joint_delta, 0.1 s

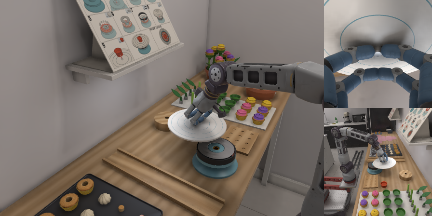R joints 23 -4 107 6 50 -102, 784 -174 131, 45 -10 -89, 23 97 1, 8, tips 18 -11 131, 18 12 131, -18 5 129, -18 -5 128. Torso joints 146. Camera 412 624 652, 48 -74 -47, -84 -54 -2

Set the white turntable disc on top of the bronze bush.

R497440546498521500492t500519485i500472477m500476480r500523480
